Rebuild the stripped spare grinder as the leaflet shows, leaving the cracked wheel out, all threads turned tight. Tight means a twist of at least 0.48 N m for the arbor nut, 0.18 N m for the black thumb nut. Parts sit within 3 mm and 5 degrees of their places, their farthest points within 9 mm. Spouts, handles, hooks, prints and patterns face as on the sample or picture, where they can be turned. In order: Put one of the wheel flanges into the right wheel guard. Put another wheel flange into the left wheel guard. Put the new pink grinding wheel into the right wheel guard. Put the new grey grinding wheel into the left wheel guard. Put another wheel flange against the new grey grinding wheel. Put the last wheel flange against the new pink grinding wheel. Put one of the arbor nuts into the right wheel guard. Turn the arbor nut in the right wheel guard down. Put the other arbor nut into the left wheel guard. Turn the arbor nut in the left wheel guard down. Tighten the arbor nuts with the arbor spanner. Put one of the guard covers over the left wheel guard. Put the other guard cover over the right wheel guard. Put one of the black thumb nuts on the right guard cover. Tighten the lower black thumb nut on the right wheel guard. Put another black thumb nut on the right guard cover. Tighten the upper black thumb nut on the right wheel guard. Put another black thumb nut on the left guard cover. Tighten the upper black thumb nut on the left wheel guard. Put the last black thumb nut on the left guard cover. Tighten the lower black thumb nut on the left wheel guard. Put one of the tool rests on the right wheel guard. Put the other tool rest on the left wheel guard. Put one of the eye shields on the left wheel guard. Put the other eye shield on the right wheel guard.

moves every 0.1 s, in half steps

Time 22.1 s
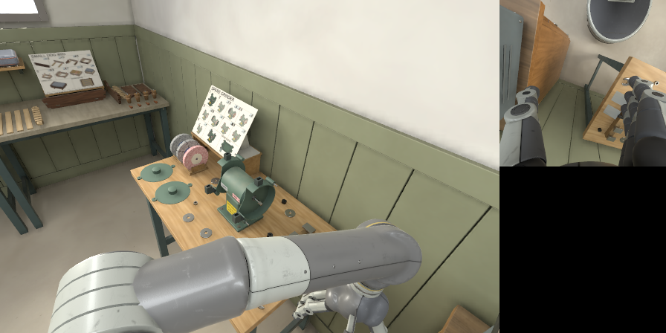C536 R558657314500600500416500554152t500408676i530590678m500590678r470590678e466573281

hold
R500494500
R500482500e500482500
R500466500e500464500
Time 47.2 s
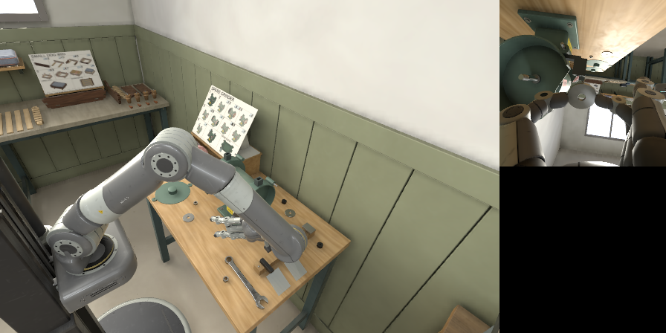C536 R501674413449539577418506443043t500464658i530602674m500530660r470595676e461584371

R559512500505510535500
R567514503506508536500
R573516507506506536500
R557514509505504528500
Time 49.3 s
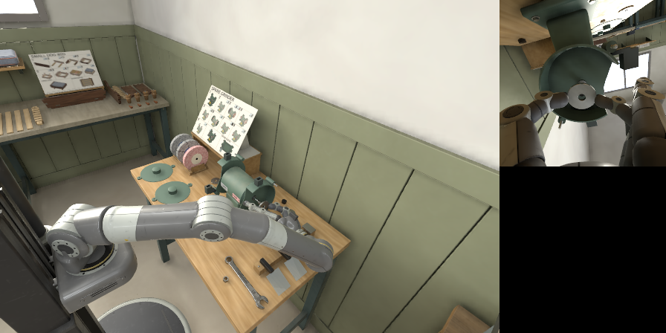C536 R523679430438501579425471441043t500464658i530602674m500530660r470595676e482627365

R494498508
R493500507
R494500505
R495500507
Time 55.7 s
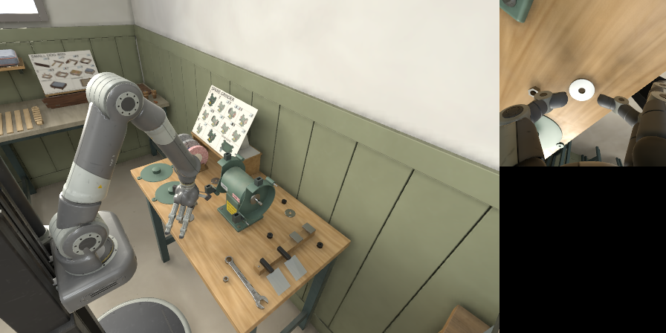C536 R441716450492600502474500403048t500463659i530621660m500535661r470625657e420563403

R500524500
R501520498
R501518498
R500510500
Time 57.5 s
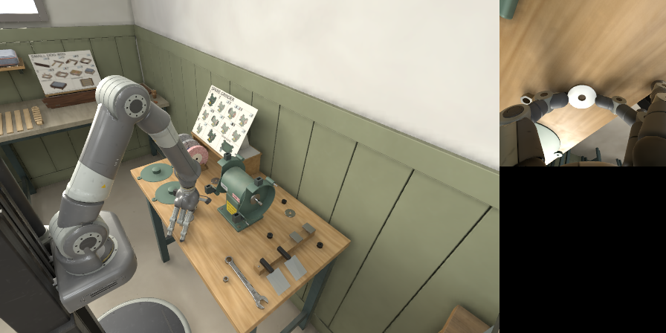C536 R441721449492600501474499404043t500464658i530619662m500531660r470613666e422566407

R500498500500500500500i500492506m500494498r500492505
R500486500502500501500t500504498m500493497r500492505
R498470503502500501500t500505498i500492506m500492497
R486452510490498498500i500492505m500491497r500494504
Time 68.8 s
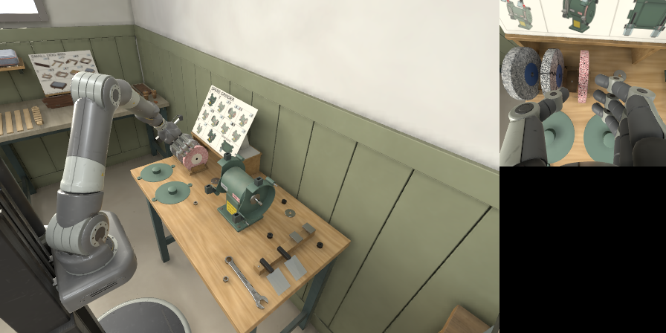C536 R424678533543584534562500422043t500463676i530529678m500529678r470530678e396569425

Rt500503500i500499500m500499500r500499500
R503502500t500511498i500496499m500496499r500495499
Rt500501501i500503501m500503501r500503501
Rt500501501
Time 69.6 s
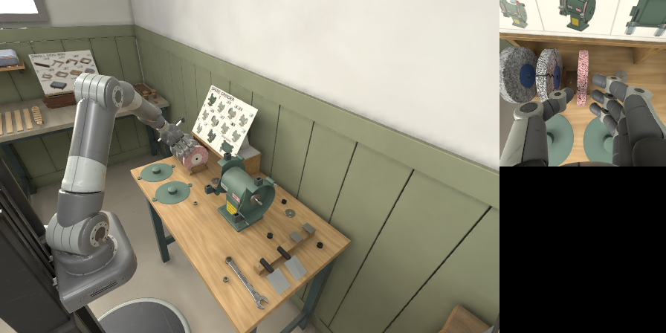C536 R427682534543584534562500421028t500474675i530524677m500525677r470524677e397570427

R515524510t500510497i500494498m500494499r500495499e513516519
R513522509500500500500t500497502i500503501m500502501r500502501e511514515
R511522508e507514515
R510522507m500503501e505514513
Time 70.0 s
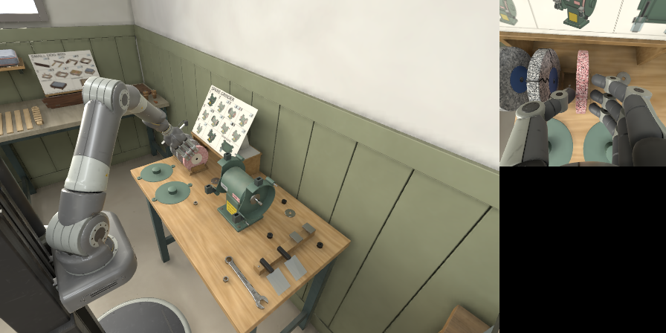C536 R429687536543584533561500421028t500474676i530525678m500525678r470524678e399574431

R510518507e504510512
Rt500499500e503506507
R502502501
hold
hold
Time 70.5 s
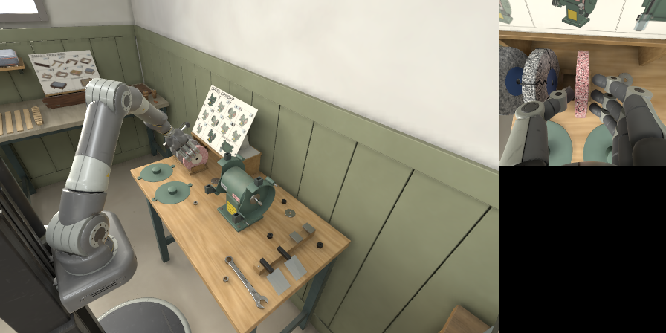C536 R430689537543584533561500421030t500472676i530525678m500525678r470525678e400575432

hold
Rt500504500i500496500m500496500r500496500
Rt500505500i500495500
Ri500495500m500495500r500495500
Rt500505500i500495500m500495500r500495500
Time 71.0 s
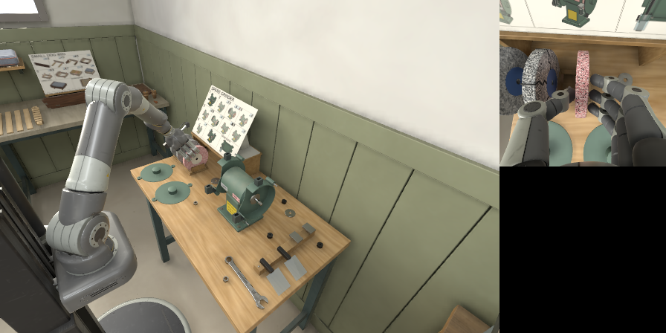C536 R430689537543584533561500421022t500476676i530521678m500521678r470521678e400575432

Rt500505500i500495500m500495500r500496500
Rt500499500i500495500m500495500r500495500
Rt500499500i500495500m500495500r500495500
Rt500507498i500498499m500498499r500498499
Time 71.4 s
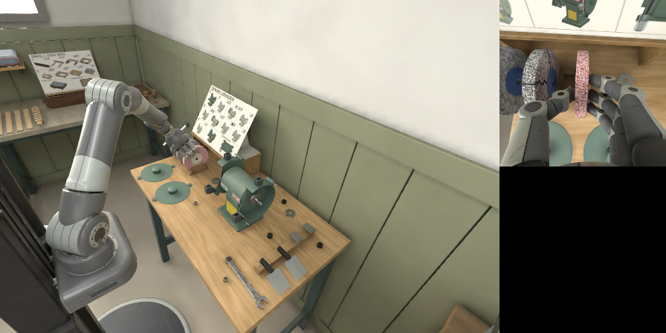C536 R430689537543584533561500421018t500476676i530517678m500517678r470517678e400575432

Rt500519493i500494497m500494497r500494497
Rt500529487i500489495m500489495r500490495
Rt500530485i500486494m500486494r500487494
Rt500528486i500485494r500485494
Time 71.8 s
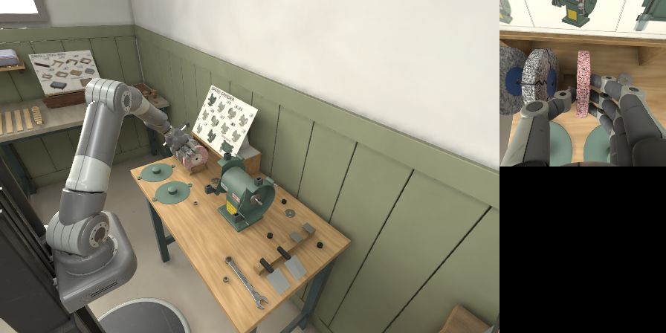C536 R430689537543584533561500421014t500480675i530517678m500517678r470517677e400575432

Rm500485494
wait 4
R499496502
hold
hold
hold
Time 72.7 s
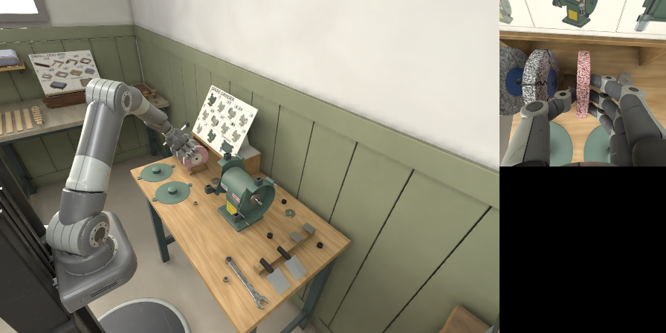C536 R430689537543584533561500421014t500480675i530517678m500517678r470517677e400576432

R498480499
R500460497
R501430491501498498500
R505408479502498497500
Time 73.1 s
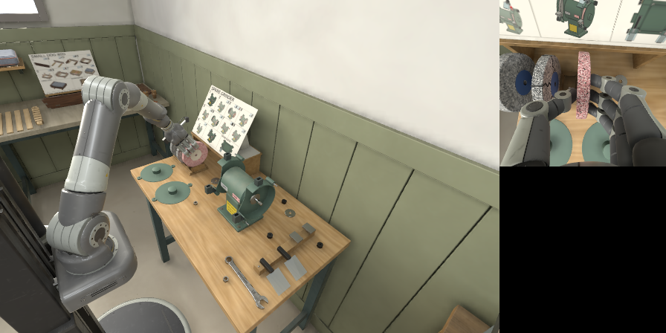C536 R431679536543584533562499422014t500480675i530517678m500517678r470517677e400573429

R513402460505496496500
R524408441505492496500
R541418436503492495500
R553422442503492495500
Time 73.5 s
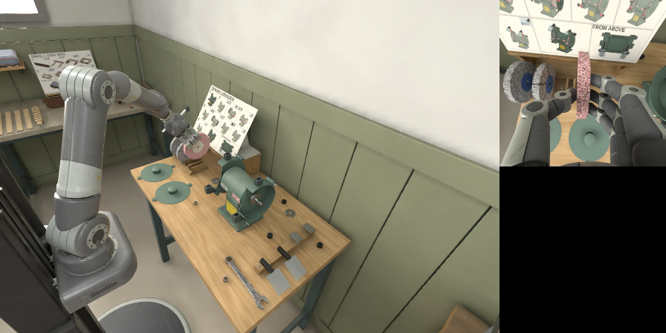C536 R437661524543582538566500425014t500480675i530517678m500517678r470517677e399562412

R561428448503492495500
R568430448505492493500
R571430447505494493500
R572430450505494493500
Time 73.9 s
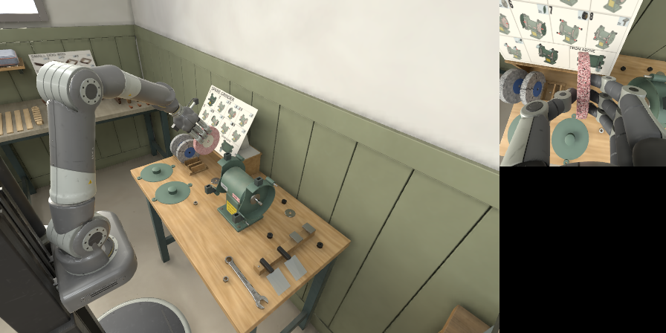C536 R453646513544579543570500429014t500480675i530517678m500517678r470517677e399556396

R572434453506494495500
R575436453506494495500
R576434451505494493500
R575434453506496492500t500527487i500484493r500486495
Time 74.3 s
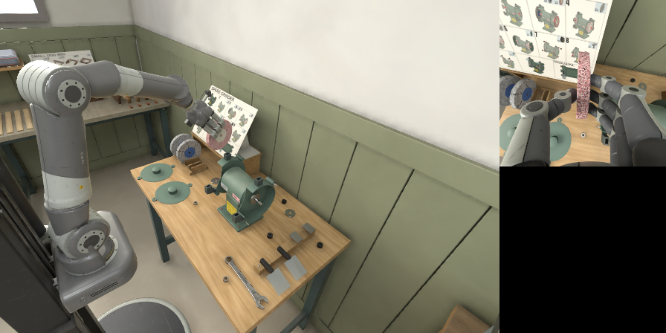C536 R469632503544576547574499432014t500480675i530517678m500517678r470517677e397553386

R575438453507496493500
R577442449506496495500
R578446445506498495500
R579448440507498493500
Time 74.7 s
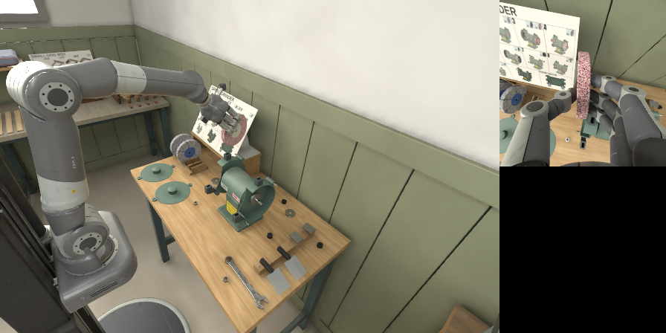C536 R487621492545573552575500434014t500480675i530517678m500517678r470517677e396552380

R575458435507498493500
R575464428506500495500
R571474423506502495500
R569482419507502493500
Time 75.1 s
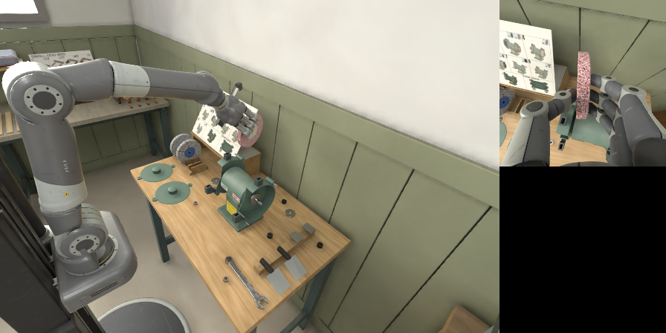C536 R503615476548569555575500434014t500480675i530517678m500517678r470517677e395552376

R564494416505502493500
R562502412505504493500
R558510411506504495500
R552514409506504495500
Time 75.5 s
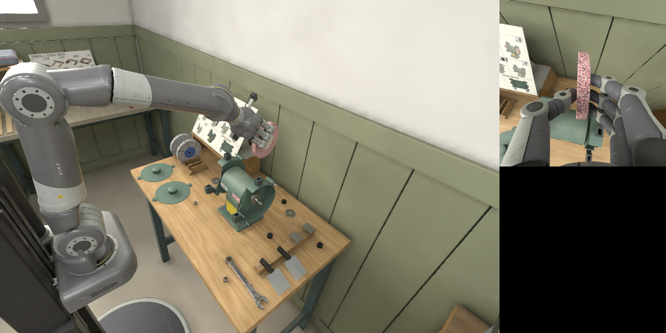C536 R517617457551565556574500432014t500480675i530517678m500517678r470517677e396551373

R546524407506506495500
R543530408506506495500
R539536410503506495500
R536542410503508495500
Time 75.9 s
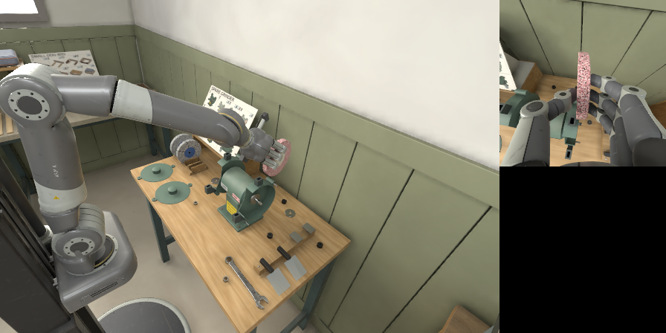C536 R527624437556562555571500429014t500480675i530517678m500517678r470517677e397552372

R532546410505508496500
R529546410505508496500
R528548412503508495500
R526554415503508495500
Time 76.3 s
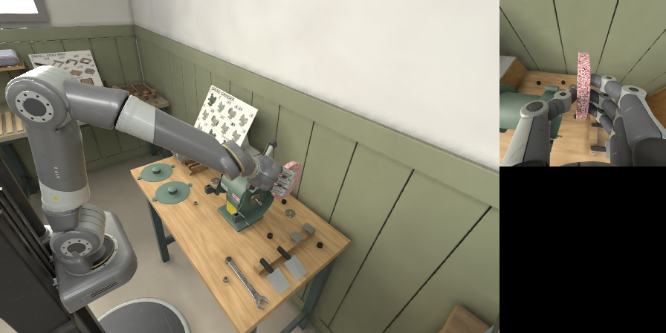C536 R534636417560559553566500425014t500480675i530517678m500517678r470517677e402552372

R520562419503508495500
R510568426503508495500
R489574450502506497500
R468578483501504498500
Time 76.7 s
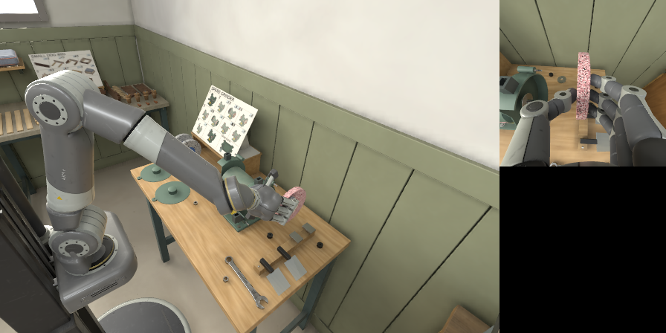C536 R534653404564558551562500422014t500480675i530517678m500517678r470517677e410554372

R449570523501502498500
R437556551
R432544565
R437538561
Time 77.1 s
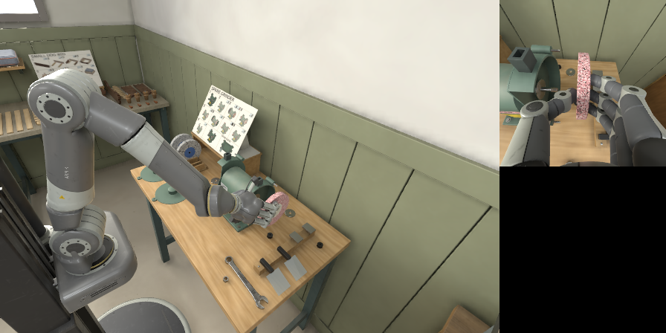C536 R521666415564558550562499421014t500480675i530517678m500517678r470517677e410554374

R452530547
R468518531
R484506516
R495498504
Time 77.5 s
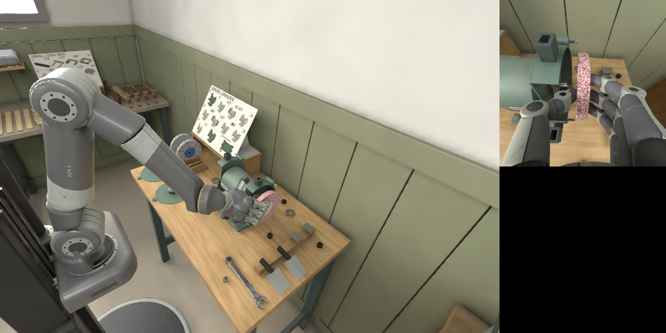C536 R516670421564558550562499421014t500480675i530517678m500517678r470517677e409554376

hold
Ri500483493r500487496
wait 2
R499496502
R498496503
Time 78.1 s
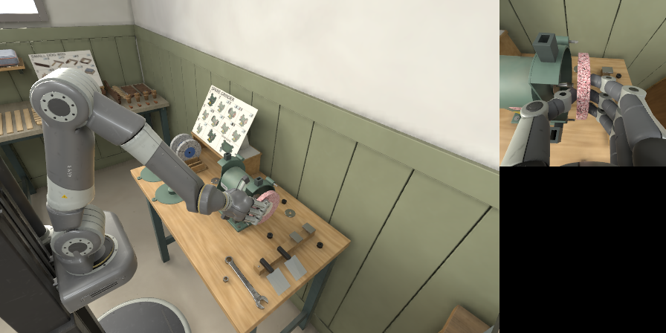C536 R516670421564558550562500421014t500480675i530517678m500517678r470517677e409554376

R495496507
R494496505
R494494505
R494494505
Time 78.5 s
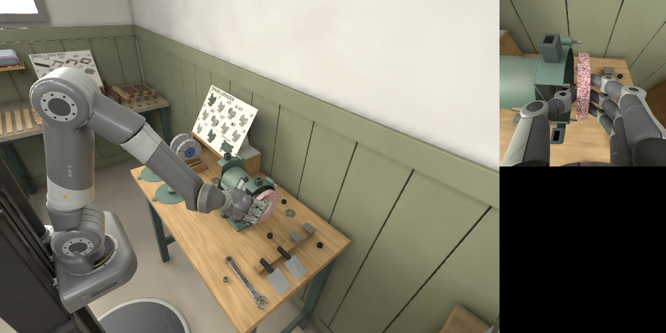C536 R515670423564558550562500421014t500480675i530517678m500517678r470517677e409554376

R490496508
R489496509
R493494507
hold
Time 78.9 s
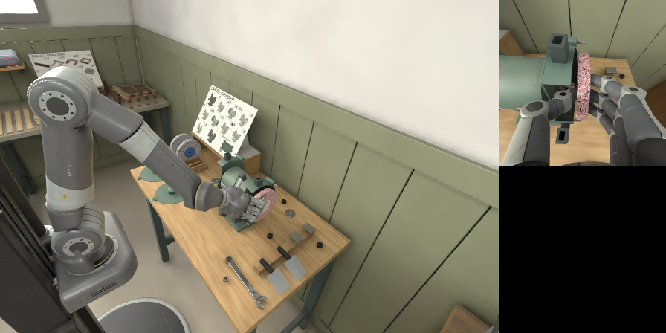C536 R513670424564558550562499421014t500480675i530517678m500517678r470517677e408553376

R498496499
R498496499
R497496500
R494494505
R490494510
